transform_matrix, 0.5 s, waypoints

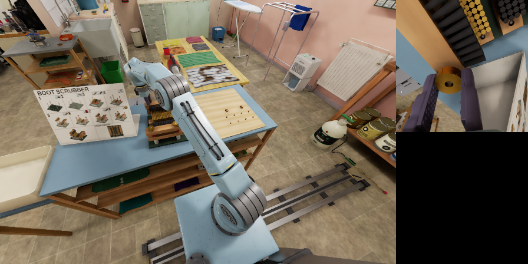R 697 230 149, -1 -1 -100, -94 35 0, 27. Base. Head -19 52. Camera 11 160 665, 59 -20 -78, -32 -95 0
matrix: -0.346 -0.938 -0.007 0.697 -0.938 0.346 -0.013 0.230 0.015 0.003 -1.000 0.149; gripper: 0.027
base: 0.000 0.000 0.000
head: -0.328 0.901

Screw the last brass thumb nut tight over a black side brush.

matrix: -0.992 -0.127 -0.016 0.709 -0.127 0.992 0.001 0.237 0.015 0.003 -1.000 0.149; gripper: 0.000
